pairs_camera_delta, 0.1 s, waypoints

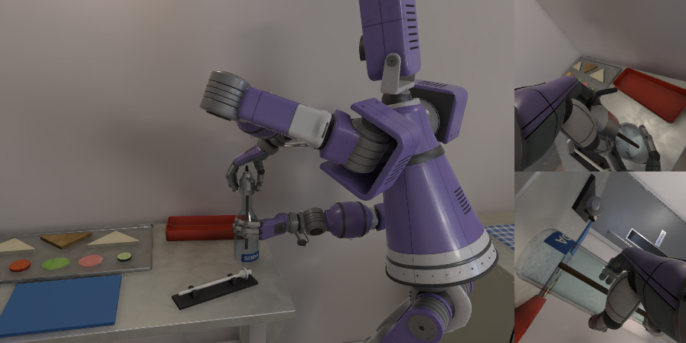R -44 165 1356, -88 -17 44, -47 27 -84, 64, tips 8 9 123, 18 87 125, 2 88 125, -14 83 122. L -30 43 1302, -2 94 34, 98 9 -19, 48, tips 15 -17 125, 21 -81 126, 4 -78 125, -13 -78 122. Base. Camera 1522, 2 -94 -35

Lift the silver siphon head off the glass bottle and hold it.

R: position x=+2 y=+17 z=+8 rotation rx=+1.2 ry=+1.5 rz=-1.7 grip=-15 thumb thumb_x=+10 thumb_y=+46 thumb_z=-11 index index_x=+2 index_y=-27 index_z=-3 middle middle_x=+2 middle_y=-16 middle_z=-3 ring ring_x=+2 ring_y=-7 ring_z=-1 | L: position x=-2 y=+1 z=+1 rotation rx=+0.0 ry=-0.2 rz=-0.4 grip=-11 thumb thumb_x=+0 thumb_y=+4 thumb_z=+0 index index_x=+0 index_y=+12 index_z=+0 middle middle_x=+0 middle_y=+12 middle_z=+0 ring ring_x=+0 ring_y=+12 ring_z=+0 | base forward=+0 left=+0 turn_left=+0.0
